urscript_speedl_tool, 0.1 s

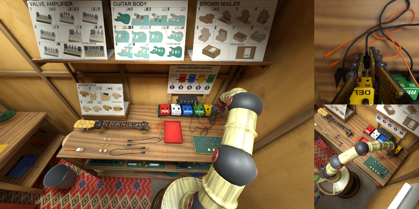R 507 818 611, 0 100 4, -100 0 -1, 12. Base. Camera 901, 0 71 70, 100 0 0

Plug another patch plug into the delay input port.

speedl(in_tool([-0.001, 0.005, -0.005, 0.00, 0.00, 0.00]), a=5)
rq_move(255)
set_base([0.000, 0.000, 0.00])
